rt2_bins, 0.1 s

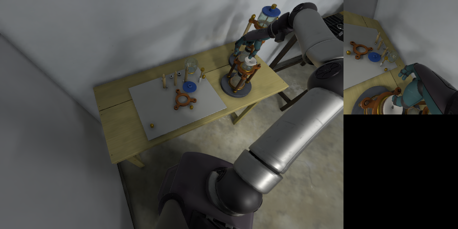R 690 49 245, -1 1 -100, 21 98 0, 54, tips 15 14 125, 24 84 126, 6 81 125, -10 40 66, -22 40 59. Camera 2 176 749, 42 16 -89, 36 -93 0

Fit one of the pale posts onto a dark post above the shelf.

0 123 145 125 129 128 133 161 128 130 128 128 125 128 128 125 128 128 128 128 128 128 128
